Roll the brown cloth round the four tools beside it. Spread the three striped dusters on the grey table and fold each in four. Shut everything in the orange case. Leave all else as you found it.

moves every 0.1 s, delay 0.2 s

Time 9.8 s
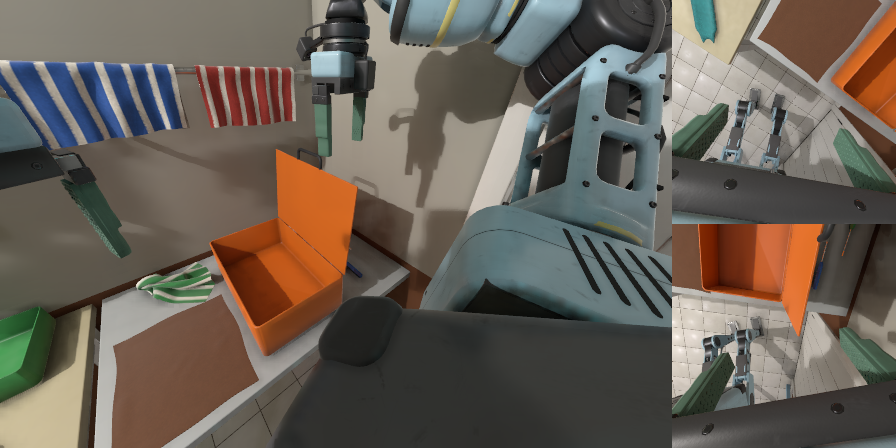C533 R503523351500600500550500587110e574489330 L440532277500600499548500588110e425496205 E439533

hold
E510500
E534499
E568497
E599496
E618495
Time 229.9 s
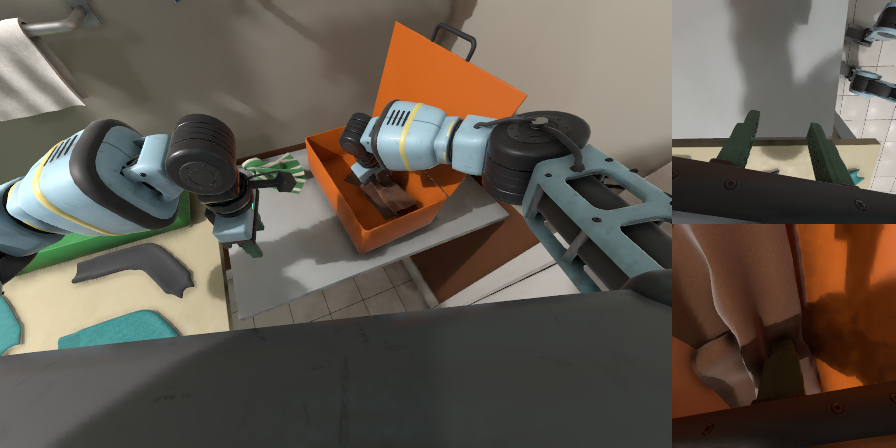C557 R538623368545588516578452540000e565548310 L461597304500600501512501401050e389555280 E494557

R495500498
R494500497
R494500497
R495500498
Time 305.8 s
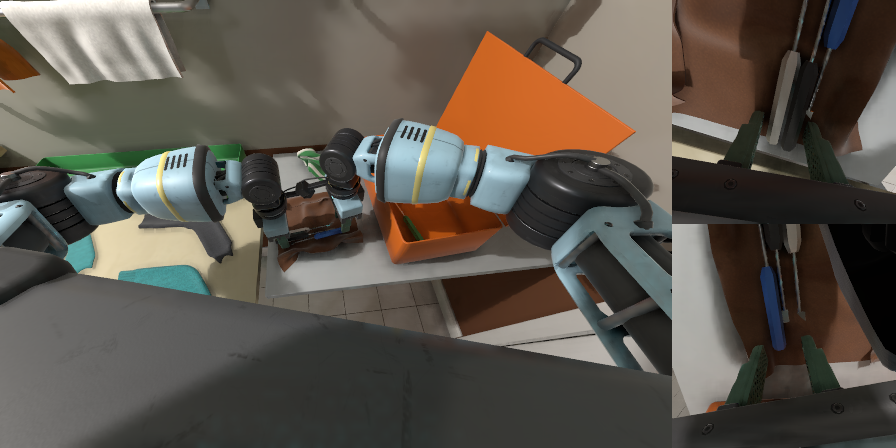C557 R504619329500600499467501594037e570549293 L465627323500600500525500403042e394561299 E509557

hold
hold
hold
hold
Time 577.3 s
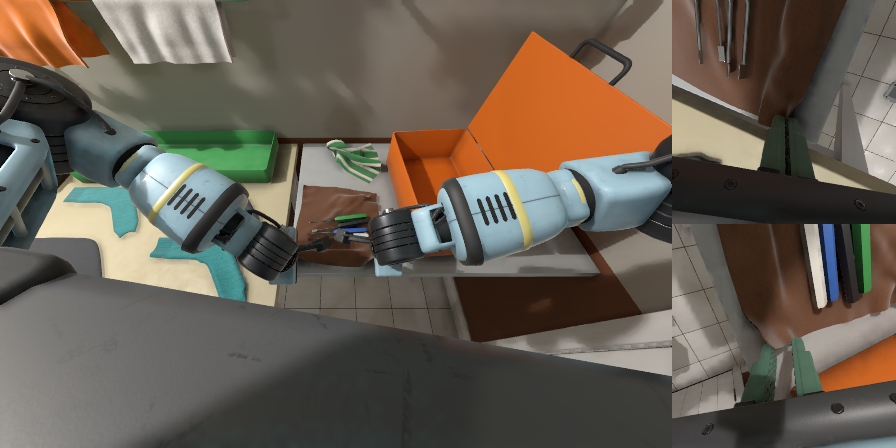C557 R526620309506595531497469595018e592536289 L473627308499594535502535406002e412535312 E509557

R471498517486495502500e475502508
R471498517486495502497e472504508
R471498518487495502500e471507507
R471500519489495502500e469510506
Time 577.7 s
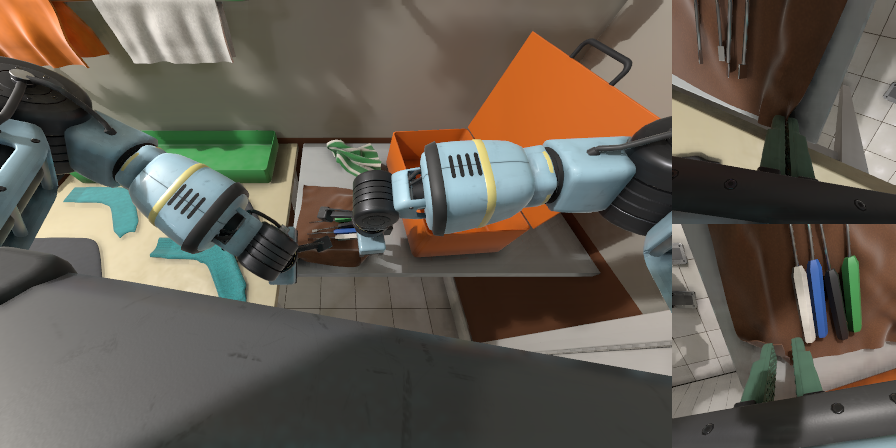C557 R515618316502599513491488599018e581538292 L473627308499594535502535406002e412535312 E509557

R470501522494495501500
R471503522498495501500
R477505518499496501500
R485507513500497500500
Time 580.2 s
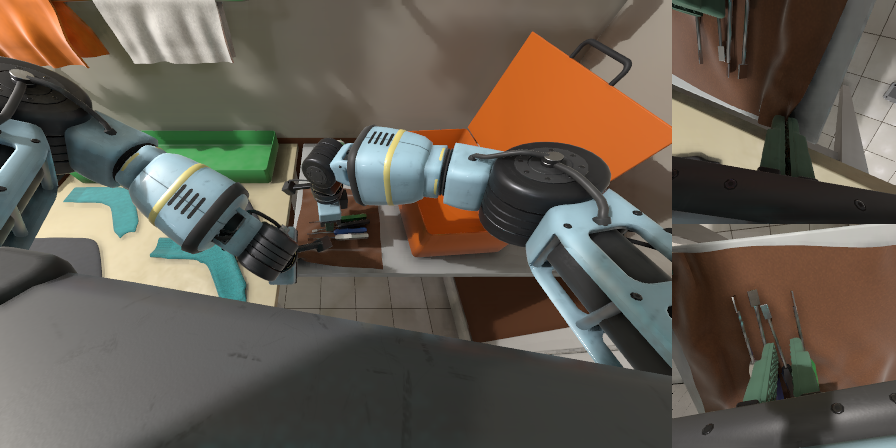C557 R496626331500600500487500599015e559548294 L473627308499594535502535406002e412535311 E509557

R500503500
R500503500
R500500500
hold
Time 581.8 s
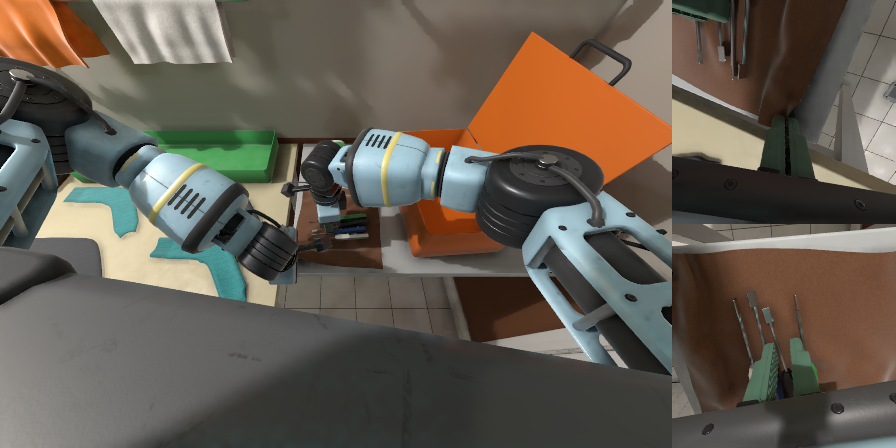C557 R495626331500600500485500599015e558549294 L473627308499594535502535406002e412535312 E509557

hold
hold
hold
hold
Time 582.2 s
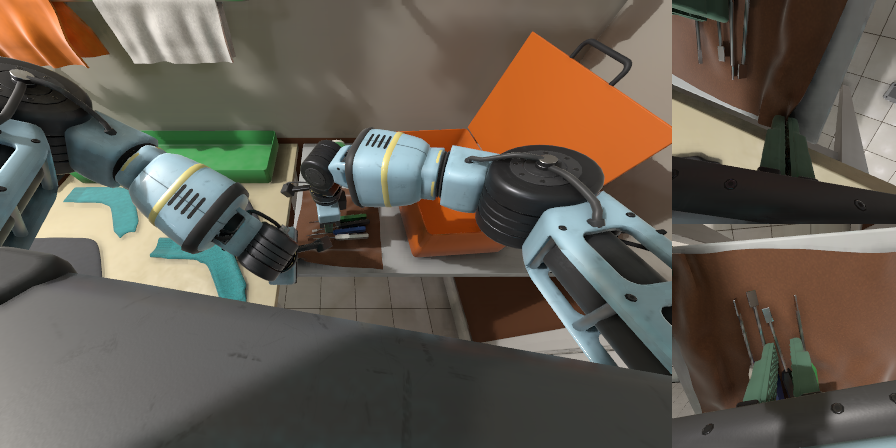C557 R495626331500600500485500599015e558549294 L473627308499594535502535406002e412535312 E509557

R500500498500499500500
R499500497
R500501497
R500501497
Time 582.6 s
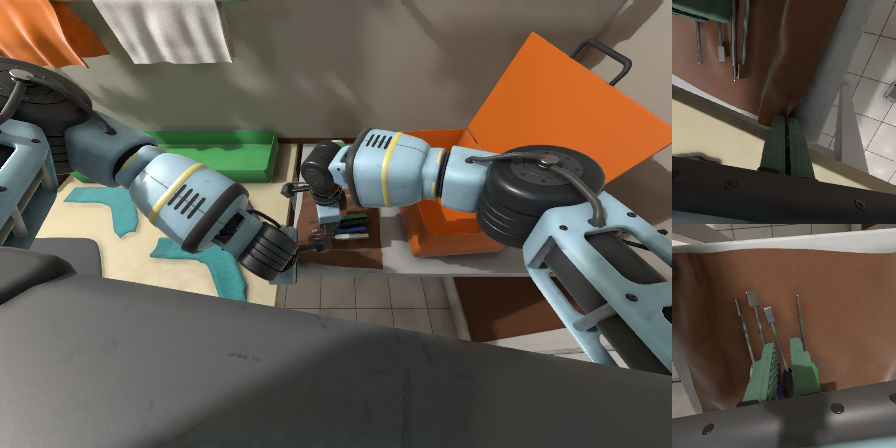C557 R495626331500600500484500599015e558549294 L473627308499594535502535406002e412535311 E509557

R500499498
R500498499
R499498500
R499498501500499500500
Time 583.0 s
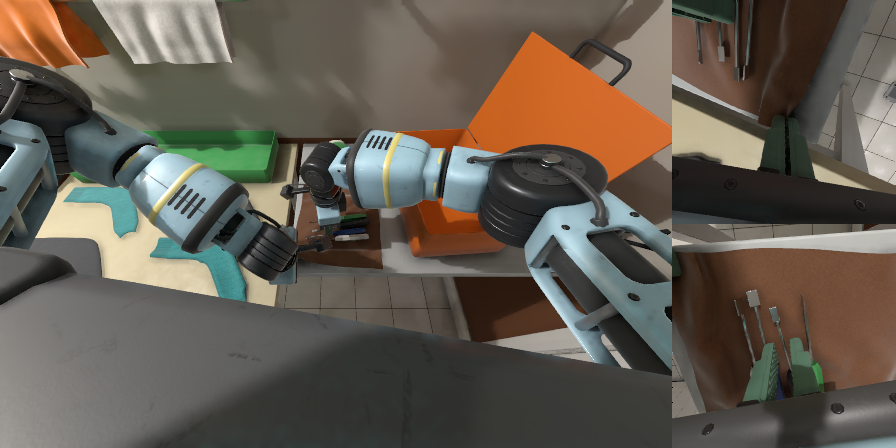C557 R495626330500600500484500599015e559548294 L473627308499594535502535406002e412535311 E509557

R498499502
R498499503
R499500502
hold
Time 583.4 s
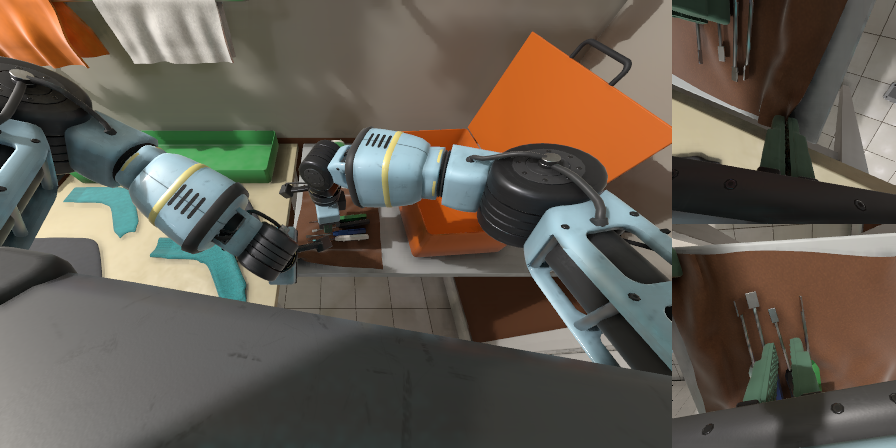C557 R495625330500600500483500599015e558548294 L473627308499594535502535406002e412535311 E509557

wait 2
R500501500
R500502500
R500503500
R500503500
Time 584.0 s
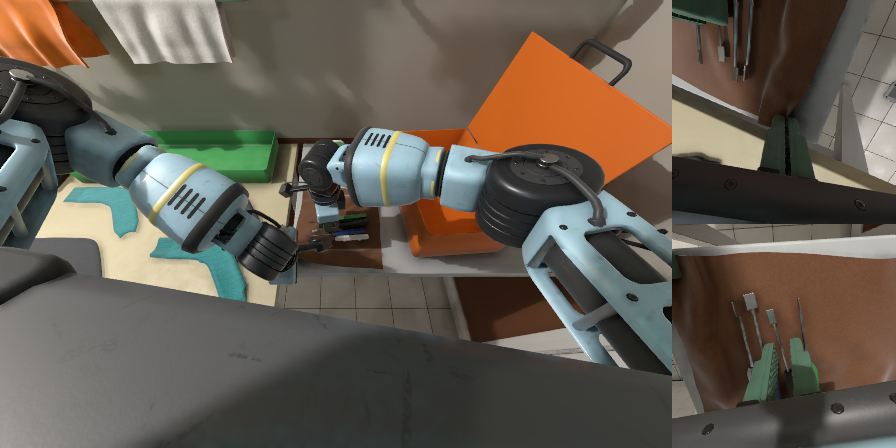C557 R495626331500600500483500599015e558549294 L473627308499594535502535406002e412535311 E509557

R500504500
R500504500
hold
hold
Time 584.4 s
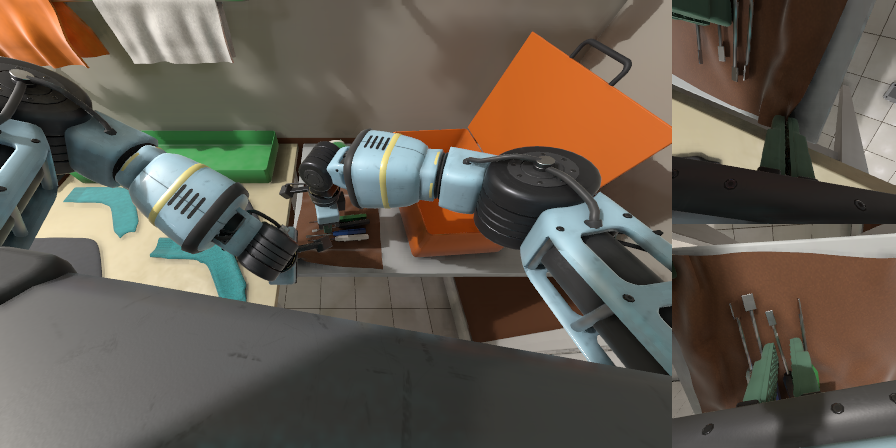C557 R495627331500600500483500599015e558550293 L473627308499594535502535406002e412535311 E509557

hold
R500500500500500500485
hold
hold
hold
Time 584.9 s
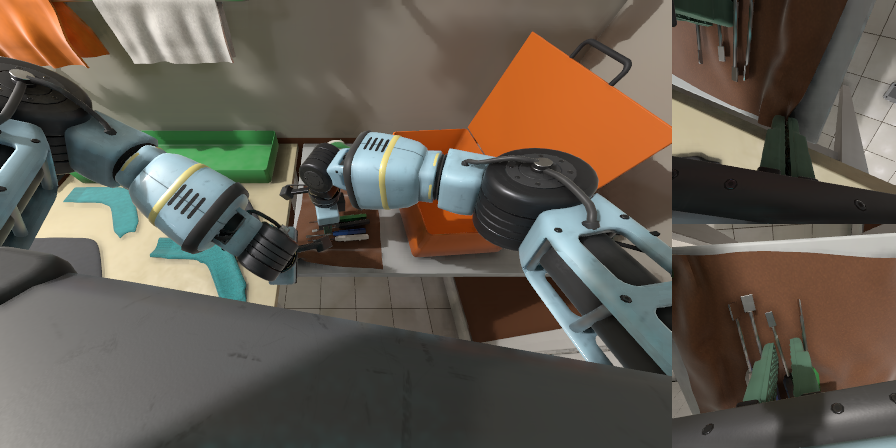C557 R495627331500600500483500599003e558550293 L473627308499594535502535406002e412535311 E509557

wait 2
R500498500
R500495500
R501491501
R501488501
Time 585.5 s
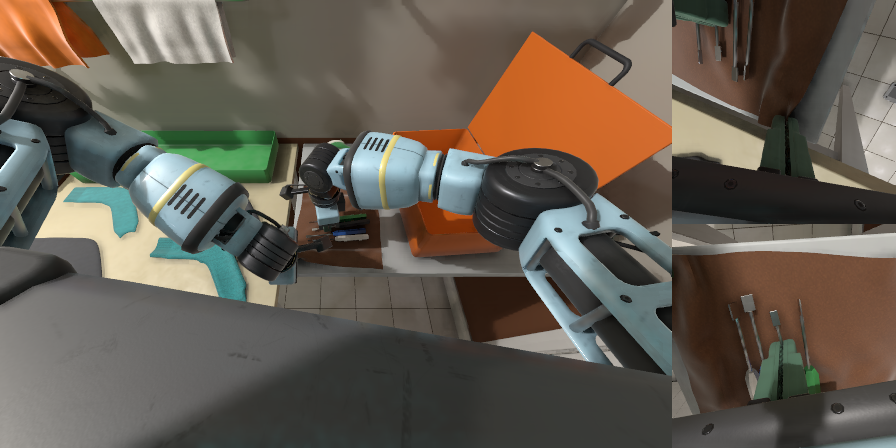C557 R495627331500600500483500599002e558549294 L473627308499594535502535406002e412535311 E509557

R502487501
R502487501
R501490501
R500493500
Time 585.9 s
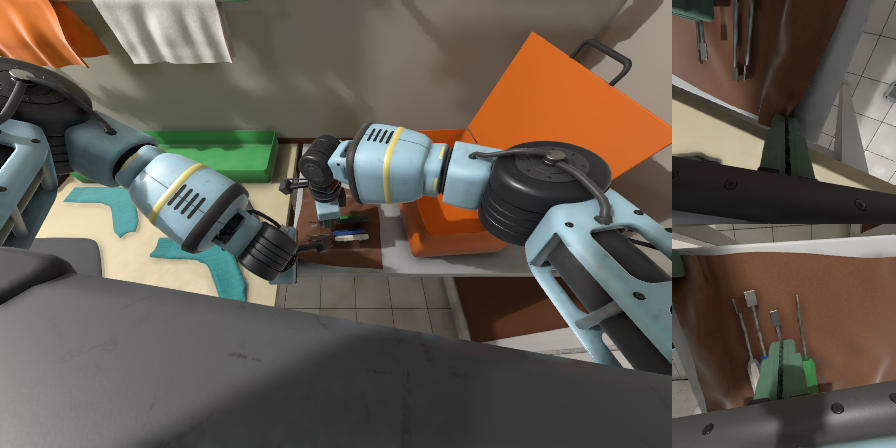C557 R495622331500600500483500599002e559546294 L473627308499594535502535406002e412535311 E509557

hold
hold
hold
R501500501500502500500
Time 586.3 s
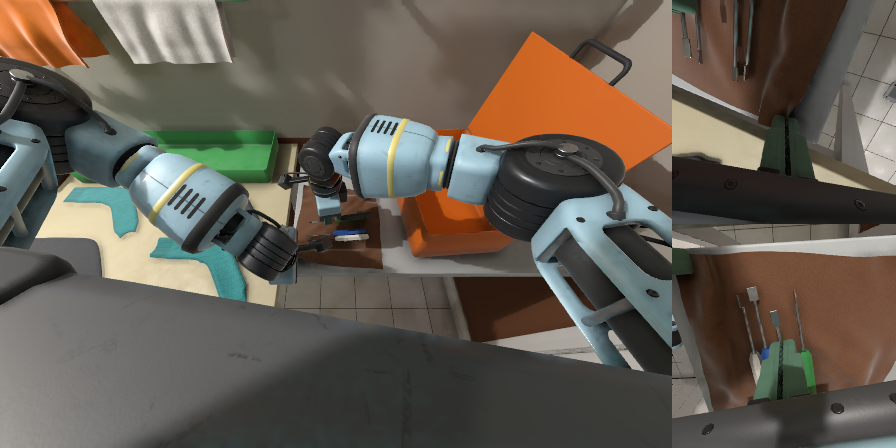C557 R495619331500600500483500599002e560545294 L473627308499594535502535406002e412535311 E509557

R501500502500505500500
R502499502500510499500
R503499502500514499500e499496500
R503499503500516500500
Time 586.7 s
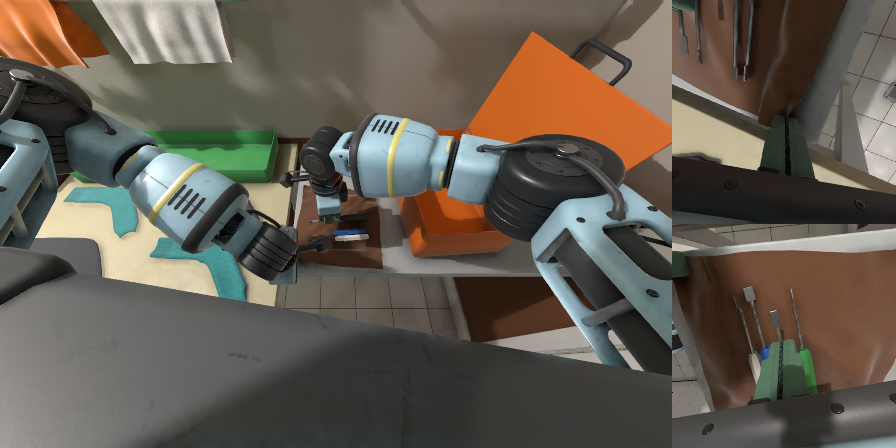C557 R496619332500600500491500600002e560545294 L473627308499594535502535406002e412535311 E509557

R503499503500517500500
R504500503500518500500
R504499504500518500500
R504499504500518500500
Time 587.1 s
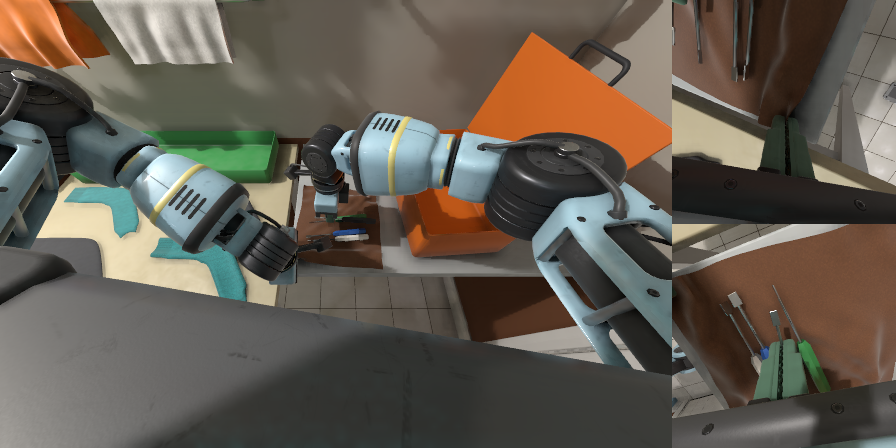C557 R497619333500600500517500599002e560545294 L473627308499594535502535406002e412535312 E509557

R503499503500518500500
R503499503500518500500e501496501
R504499503500518500500
R504499503500517500500
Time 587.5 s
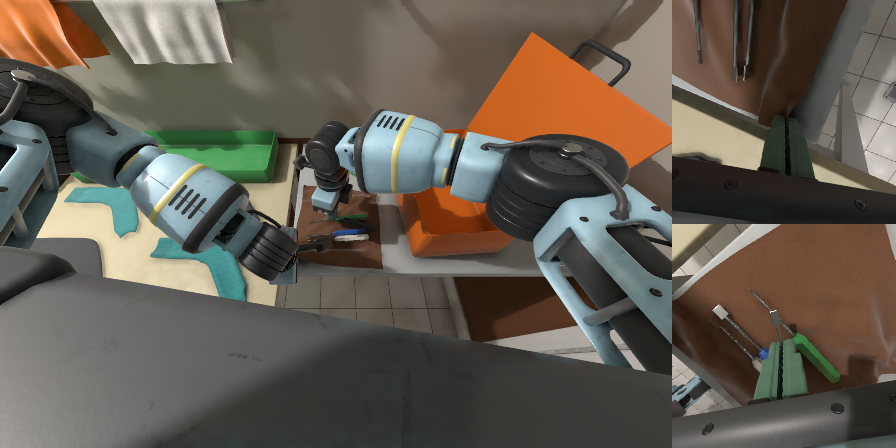C557 R499619335500600499543500590002e561545294 L473627308499594535502535406002e412535311 E509557

R503499503500517500500
R503499503500518500500
R503499503500518500500
R504499503500517499500
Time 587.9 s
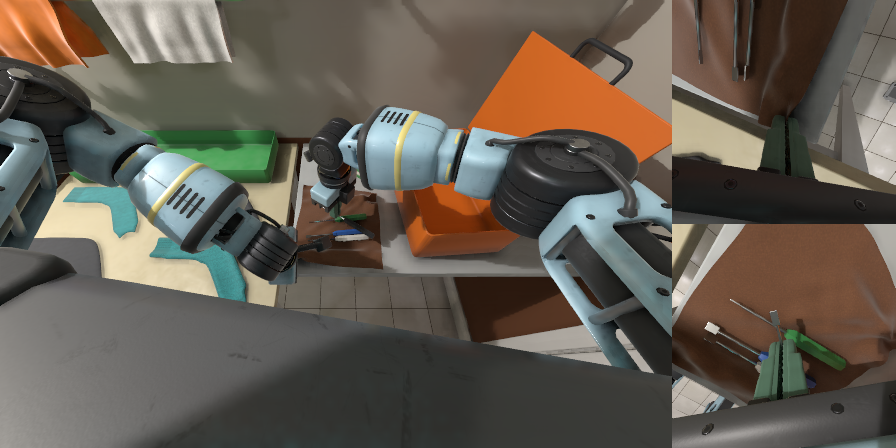C557 R500618336500600499565500576002e561544294 L473626308499594535502535406002e412535311 E509557

R504499503501517499500
R502499502501518500500e501497500
R502500502500518500500
R502500501500517500500
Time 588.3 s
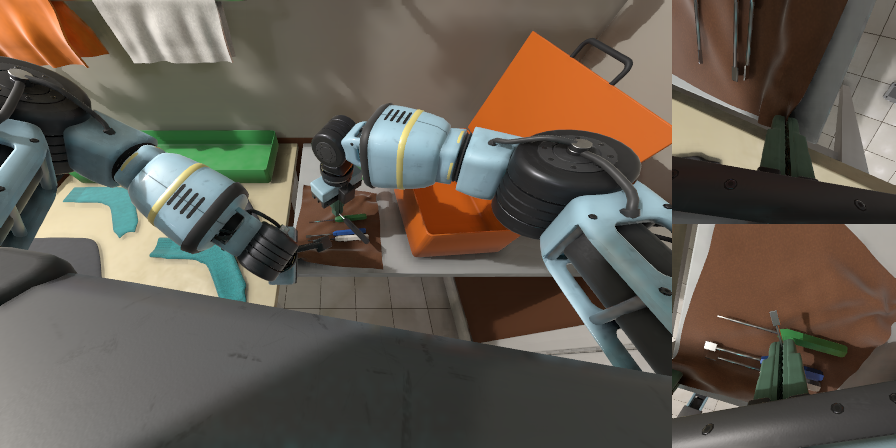C557 R502617337500600500583500556002e562544294 L473626308499594535502535406002e412535311 E509557

R502501500500517500500
R502500500500518500500
R502500500500518500500
R501500500500517500500e501497500
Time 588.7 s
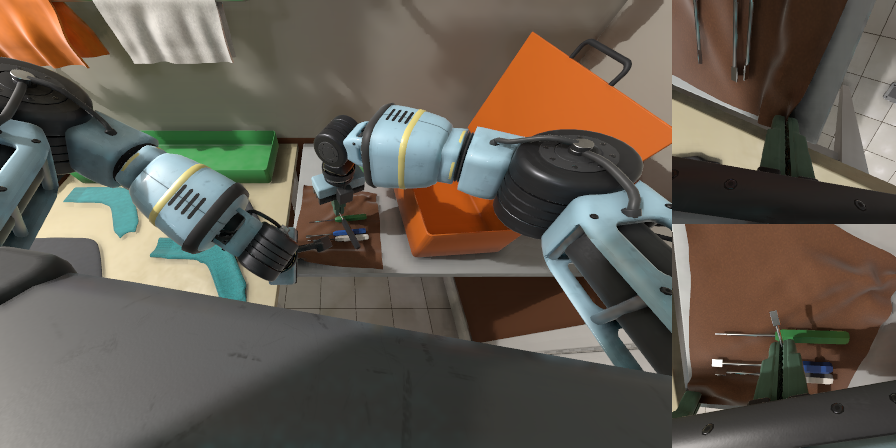C557 R503618338500600500595500532002e563544294 L473627308499594535502535406002e412535311 E509557

R501500500500518500500
R501500500500518500500
R502500500500518500500
R502500500500517500500
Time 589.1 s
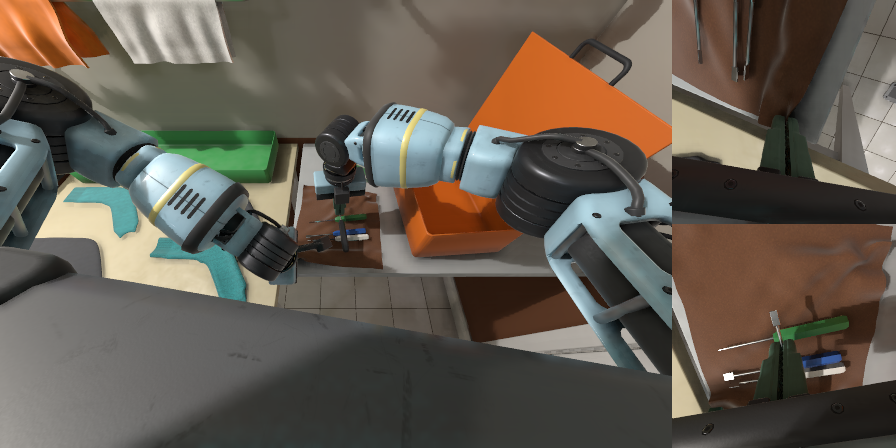C557 R503618338500600499600500505002e563544294 L473627308499594535502535406002e412535312 E509557

R502500500500517500500
R501501500501518500500
R501501500501518500500e500497501
R501500500500518500500
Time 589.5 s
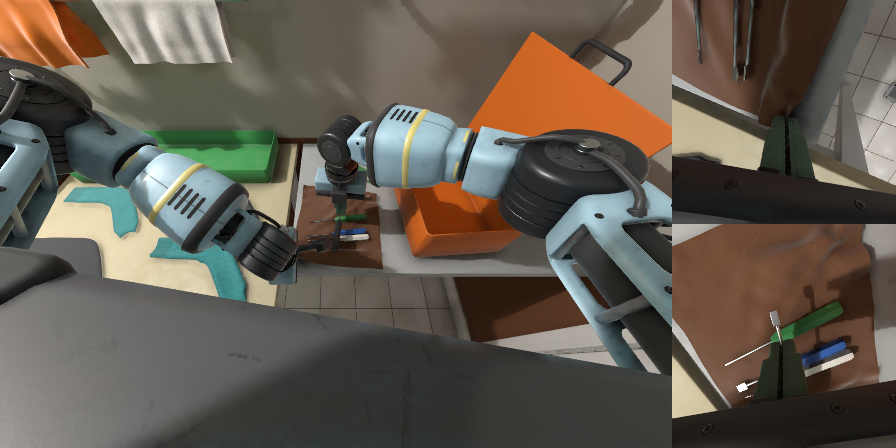C557 R504618338500600500598500479002e564544294 L473627308499594535502535406002e412535311 E509557

R501499500500517500500
R502500500500517500500
R502501500500518500500
R501501499500518500500
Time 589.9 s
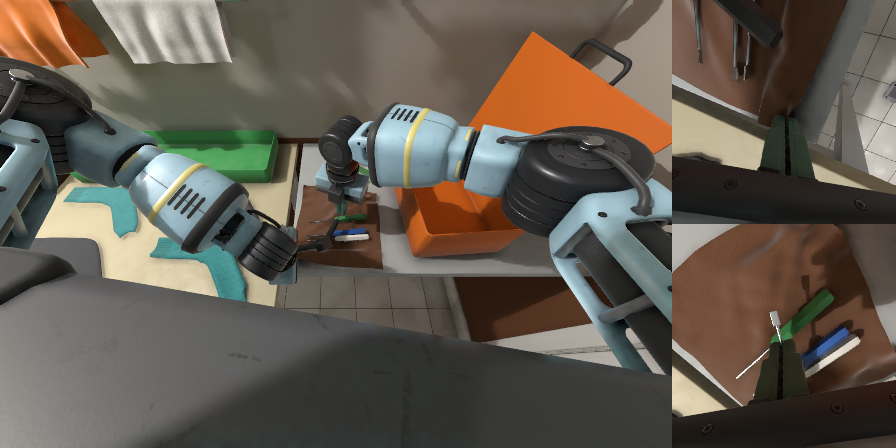C557 R505618338500600500588500453002e564543294 L473627308499594535502535406002e412535311 E509557

R501500499500517500500
R501501498500517500500e501497500
R501502497500518500500
R501502496500518500500
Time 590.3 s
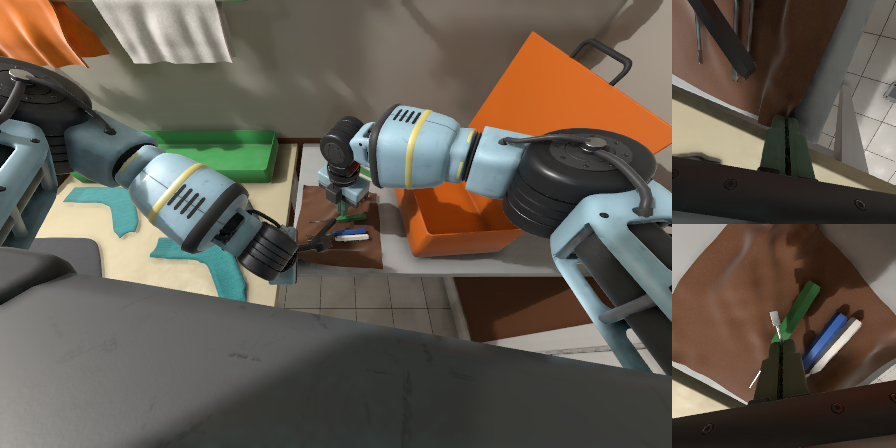C557 R505618337500600500573500432002e565543294 L473627308499594535502535406002e412535311 E509557

R501502496500518499500
R500501496500518499500
R500502496500517500500
R501502496501517500500
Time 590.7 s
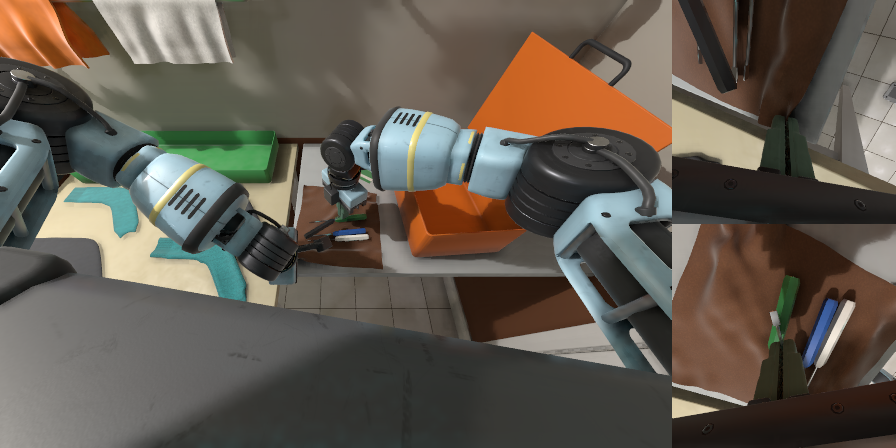C557 R505619335501600499552499414002e566544294 L473627308499594535502535406002e412535312 E509557

R501502496501518500500
R500502496500518500500e502497500
R500502496500517500500
R500502496500514500500
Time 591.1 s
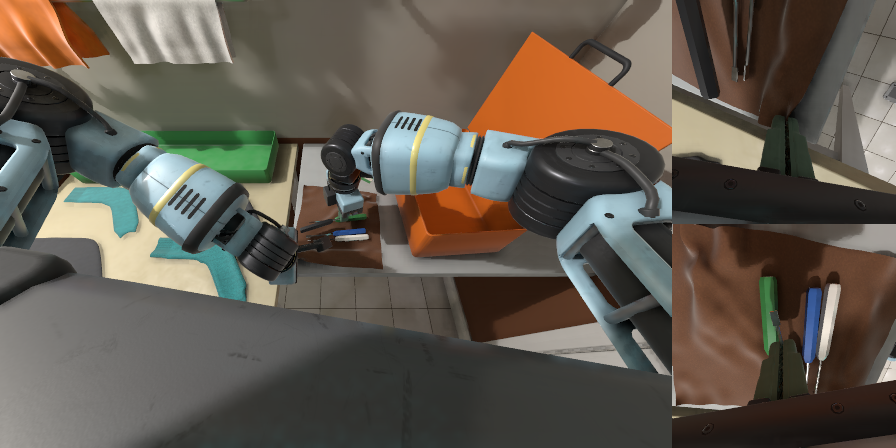C557 R506620334500600500527500404002e567543294 L473627308499594535502535406002e412535312 E509557

R501502497500511500500
R500503498500507500500
R500503499500503500500
R500502500500501500500
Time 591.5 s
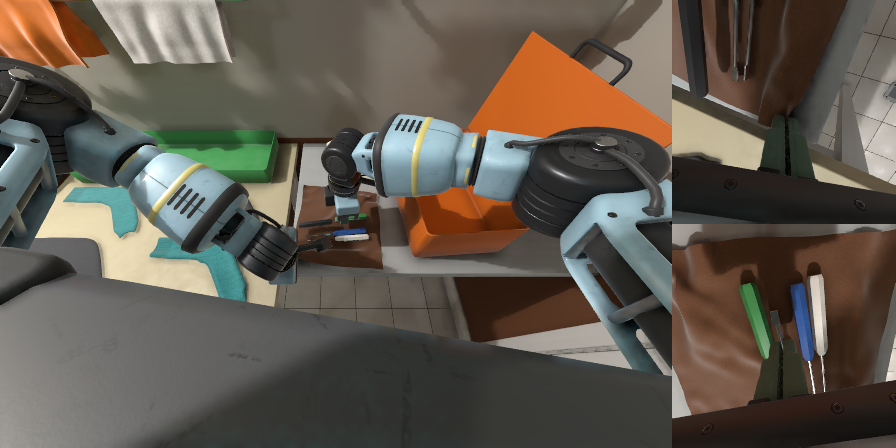C557 R506621332500600500510499401002e568543294 L473626308499594535502535406002e412535311 E509557

hold
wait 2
R500501499
R500503499
R500505499
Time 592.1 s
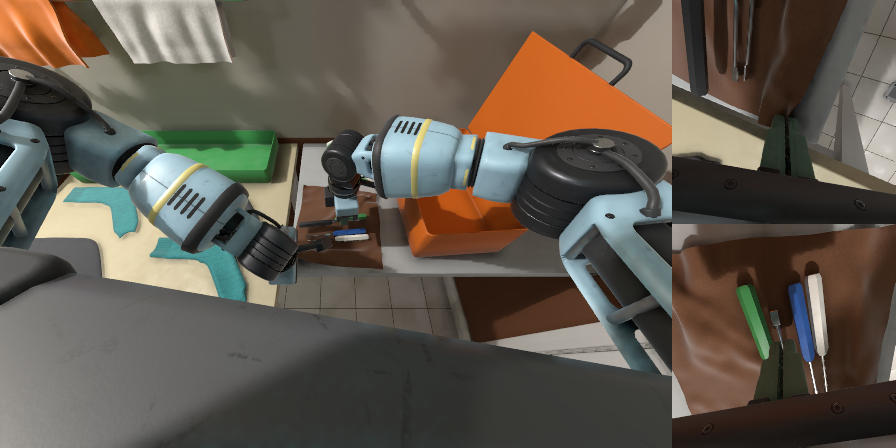C557 R506622332501600500509499400002e568544294 L473627308499594535502535406002e412535311 E509557

R500506500501500501500
R500506500
R500505499
R500505499500501500500
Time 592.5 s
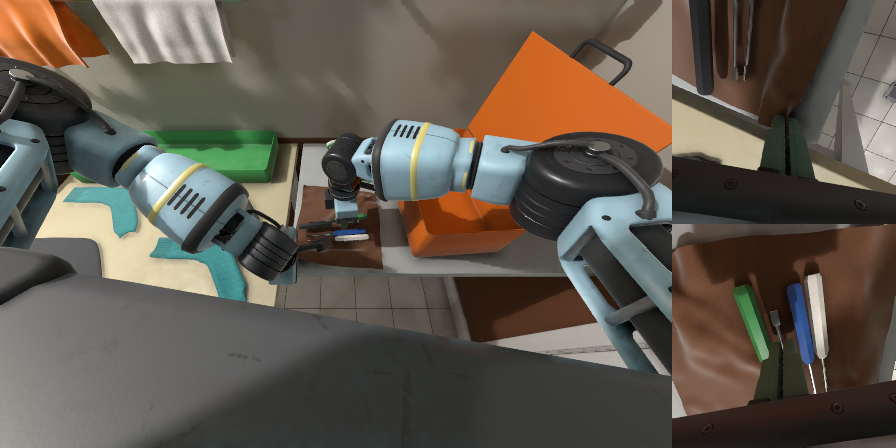C557 R506624332500600500509500400002e568545294 L473627308499594535502535406002e412535311 E509557

R500504500
R500504500
R500504500
R500504500
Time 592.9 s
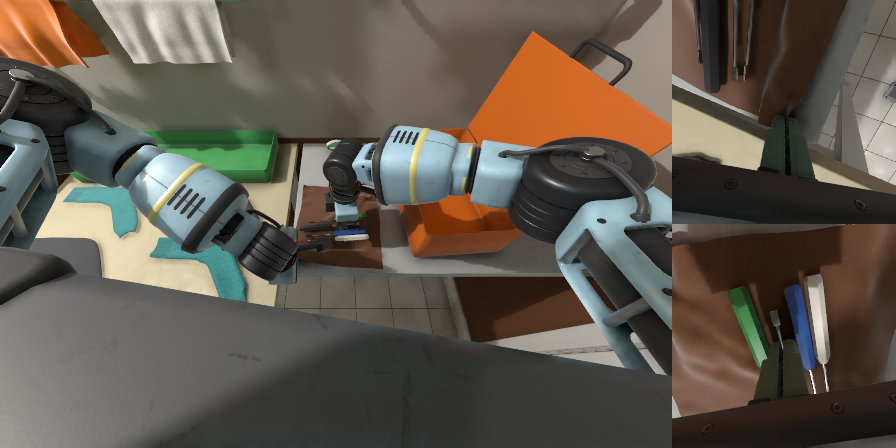C557 R506626332500600500509500400002e568546294 L473627308499594535502535406002e412535311 E509557

hold
hold
hold
R500500500500500500511
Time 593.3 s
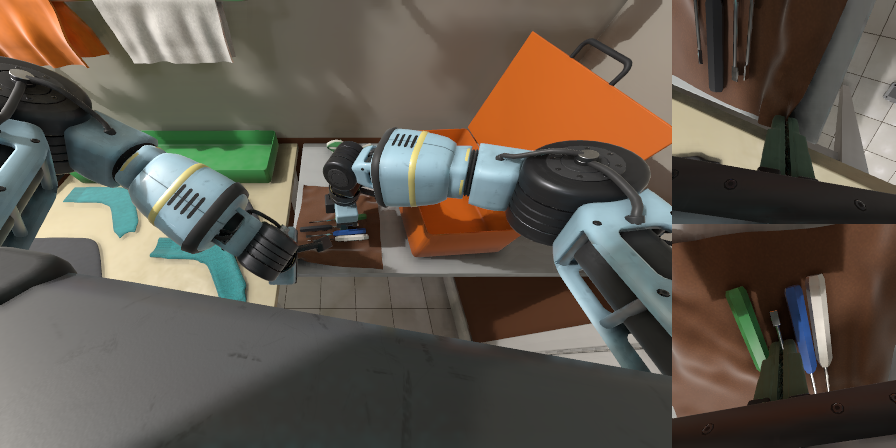C557 R506627332500600500509500400002e568547294 L473627308499594535502535406002e412535311 E509557

hold
hold
hold
hold
hold
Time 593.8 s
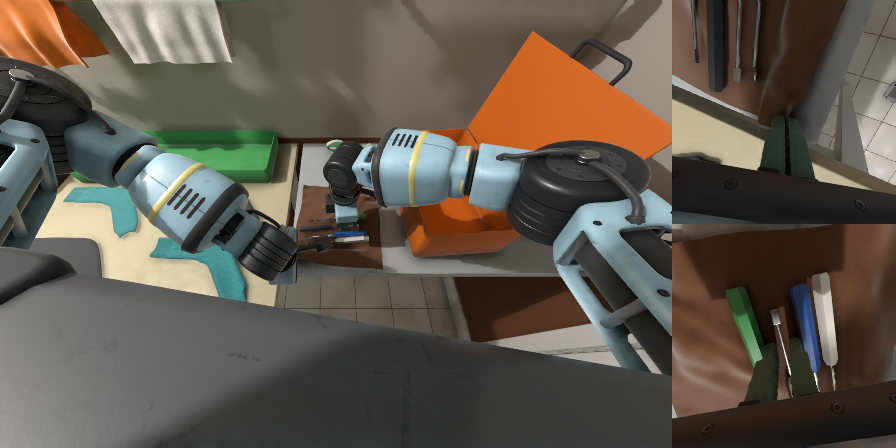C557 R506627332499600500509500400013e568547294 L473627308499594535502535406002e412535311 E509557

R500498500
R500495500500500500503
R500491500
R500490500500500499521
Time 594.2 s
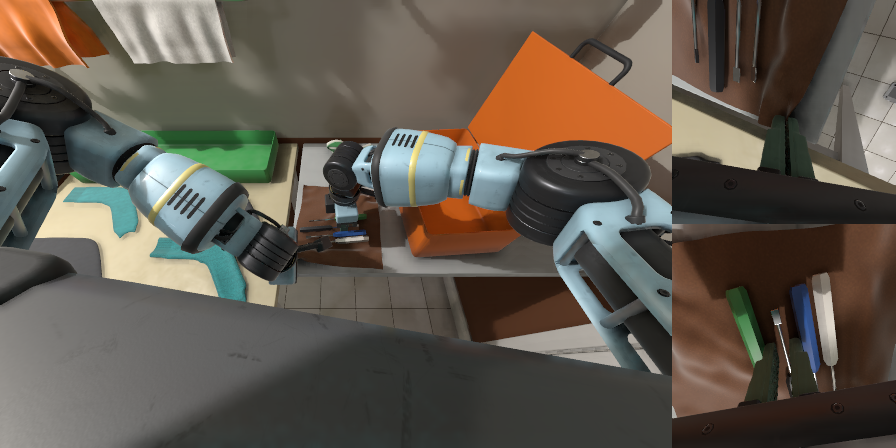C557 R506626331500600500509500400013e568547294 L473627308499594535502535406002e412535311 E509557

R500491500500501499500
R500494499499502500525
R501495499499503500500
R501496499500503500525e501494500
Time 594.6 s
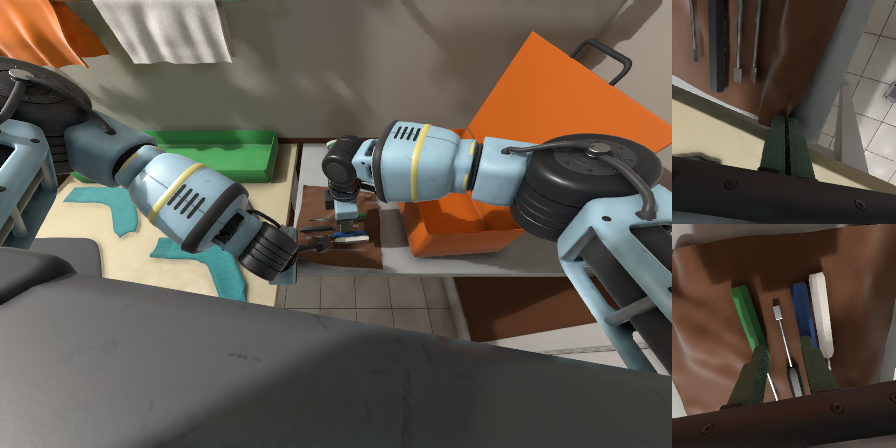C557 R506623331500600500508500400041e568545294 L473627308499594535502535406002e412535311 E509557

R501498499
R501500499500502500520
R501502499500502500500
R500501499500502500511
